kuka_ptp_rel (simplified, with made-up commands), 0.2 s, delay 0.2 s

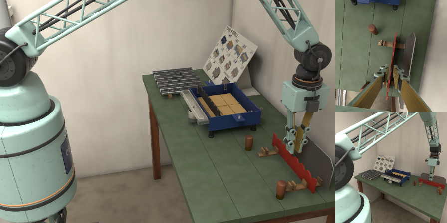R joints 7 58 84 0 38 -98, 923 -105 102, 0 0 -100, 100 3 0, 17. Torso joints 227. Base. Camera 337 -987 795, 13 86 -49, 99 -17 -3

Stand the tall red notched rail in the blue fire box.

PTP_REL {A1 -0.01, A2 0.75, A3 -0.11, A4 -0.01, A5 -0.65, A6 0.02}
